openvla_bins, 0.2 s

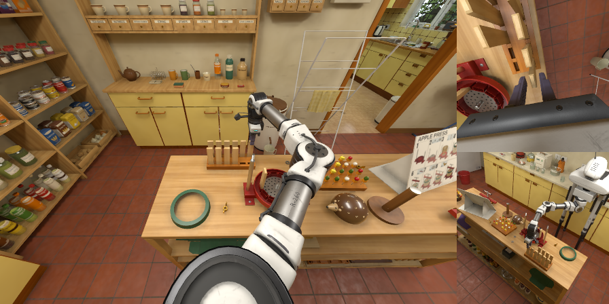R 124 -60 811, -1 72 69, -1 -69 72, 26. Base. Head 0 44. Camera 667, 0 -72 -69

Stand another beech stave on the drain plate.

128 132 132 128 128 128 61 128 128 128 128 128
